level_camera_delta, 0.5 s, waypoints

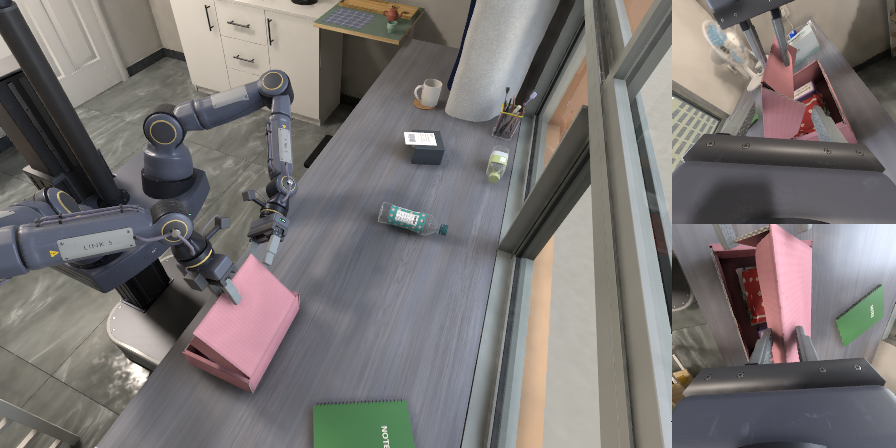R -209 721 416, 33 94 -14, 86 -35 -37, 31. L -166 748 527, -19 22 -96, -68 67 29, 80. Base. Camera 891, 3 75 66, 100 -4 0

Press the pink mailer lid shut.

R486521506492501484498 L513484565501501500500 B500500500
